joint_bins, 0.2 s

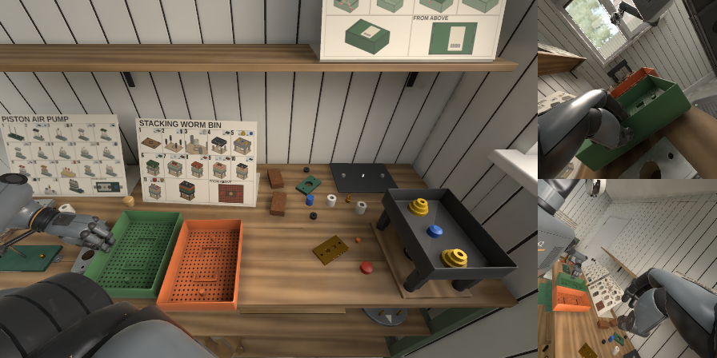R joints 9 59 41 132 137 -82 -21, 361 -204 440, 11 57 -82, 14 81 58, 24, tips 16 26 124, 25 67 124, 6 67 125, -13 40 66. L joints -39 58 42 70 125 -104 -105, 178 610 58, 17 -33 -93, -47 80 -37, 0, tips 16 -41 123, 24 -55 124, 6 -55 124, -13 -41 57. Torso joints 704. Base. Head 30 42. Camera 123 43 615, 64 37 -67, 50 -87 0

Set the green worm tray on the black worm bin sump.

128 128 128 128 128 128 128 64 128 128 128 128 128 128 128 128 128 128 128 128 114 130 147 145 138 125 144 0 128 128 128 128 128 128 128 128 128 128 128 128 128 128 128 128 128 128
